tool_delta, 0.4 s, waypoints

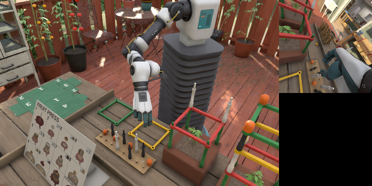R 31 636 661, 0 100 -1, 12 -1 -99, 27, tips 15 26 124, 24 68 125, 6 68 125, -10 40 66, -21 39 60. Base. Camera 869, 0 59 81, 100 0 0

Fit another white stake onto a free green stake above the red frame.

R459491575500500501501t500500500i500501500m500500500r500500500l501500499 B500500500
